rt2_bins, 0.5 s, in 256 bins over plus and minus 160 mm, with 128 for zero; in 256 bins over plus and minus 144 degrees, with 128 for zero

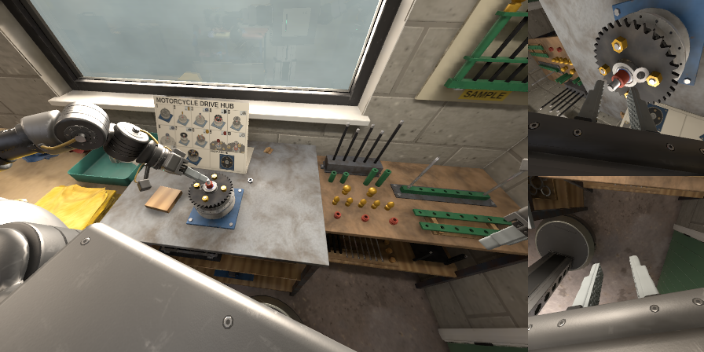R 430 -360 251, 0 0 -100, 54 -84 0, 39. L 385 360 173, 33 -55 -76, 23 83 -50, 33. Base. Head 22 49. Camera 122 30 605, 61 25 -75, 38 -92 0

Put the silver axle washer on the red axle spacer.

0 128 128 128 128 128 128 165 126 131 124 143 106 96 177 128 128 128 128 128
